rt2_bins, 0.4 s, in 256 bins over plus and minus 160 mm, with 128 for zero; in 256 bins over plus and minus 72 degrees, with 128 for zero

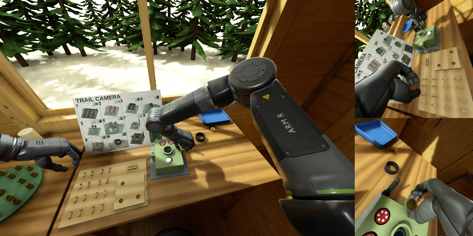R 432 -124 84, 0 0 -100, -9 -100 0, 23, tips 15 27 124, 24 64 126, 6 66 125, -10 43 56, -22 42 51. L 379 290 172, 0 0 -100, -51 86 0, 13, tips 15 -33 125, 24 -61 126, 7 -61 126, -10 -41 66, -22 -39 59. Base. Camera 96 -16 566, 74 -17 -65, -22 -98 1

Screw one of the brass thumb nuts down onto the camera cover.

0 128 127 128 128 128 191 162 128 123 128 128 134 128 128 133 128 128 127 130 128 127 129 128 128 128 128 128 128 223 128 128 128 128 128 128 128 128 128 128 128 128 128 128 128 128 128 128
